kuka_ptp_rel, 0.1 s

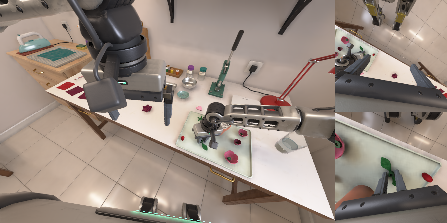R joints 72 35 -103 103 -110 71 -123, 390 -125 801, 0 0 -100, -27 96 0, 20. L joints 109 34 -78 130 -63 97 -81, 265 89 1111, 0 0 -100, 0 100 0, 110. Torso joints 437. Base. Camera 118 10 1307, 65 8 -75, 12 -99 0

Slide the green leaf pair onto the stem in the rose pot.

R: PTP_REL {A1 -0.08, A2 -0.02, A3 -0.05, A4 -0.07, A5 -0.08, A6 -0.09, A7 0.00}
